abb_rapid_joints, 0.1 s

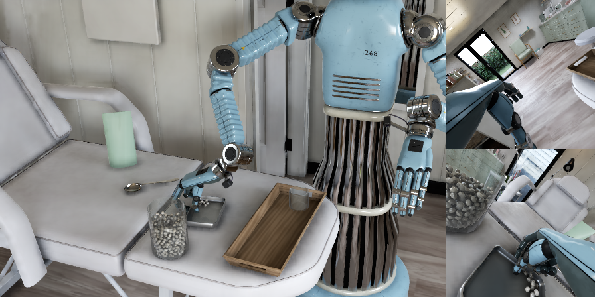R joints 67 51 -104 75 -130 76 -38, 517 -403 20, -1 5 -100, 15 -99 -5, 12, tips 16 73 127, 26 102 127, 7 102 127, -9 63 72, -21 61 62. L joints 15 35 -10 125 17 -80 31, 514 211 184, 0 0 -100, -100 0 0, 108, tips 16 -23 126, 25 -155 127, 6 -155 127, -11 -156 122, -28 -156 103. Torso joints 409. Camera 1861 310 1002, -81 -36 -46, -39 92 -4
T_ROB_R: MoveAbsJ [67.3,51.2,-104.3,75.4,-129.6,76.1,-38.1], vmax, fine, tool0;
T_ROB_R: g_MoveTo 12.2;
T_ROB_R: Set_thumb [16.3,73.4,126.6];
T_ROB_R: Set_index [25.6,101.7,127.3];
T_ROB_R: Set_middle [7.1,102.3,127.5];
T_ROB_R: Set_ring [-9.4,63.4,72.0];
T_ROB_R: Set_little [-20.5,61.0,62.1];
T_ROB_L: MoveAbsJ [14.5,34.9,-10.3,124.7,16.9,-79.7,30.6], vmax, fine, tool0;
T_ROB_L: g_MoveTo 108.0;
T_ROB_L: Set_thumb [16.1,-22.9,126.4];
T_ROB_L: Set_index [24.9,-155.2,127.3];
T_ROB_L: Set_middle [6.5,-155.1,127.3];
T_ROB_L: Set_ring [-11.4,-155.8,122.5];
T_ROB_L: Set_little [-28.0,-155.7,103.1];
Set_torso [408.7];

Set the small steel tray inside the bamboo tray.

T_ROB_R: g_MoveTo 7.4;
T_ROB_R: Set_thumb [16.2,73.6,126.3];
T_ROB_R: Set_index [25.6,96.9,127.4];
T_ROB_R: Set_middle [7.1,97.4,127.5];
T_ROB_R: Set_ring [-9.4,63.5,71.8];
T_ROB_R: Set_little [-20.0,61.1,62.3];
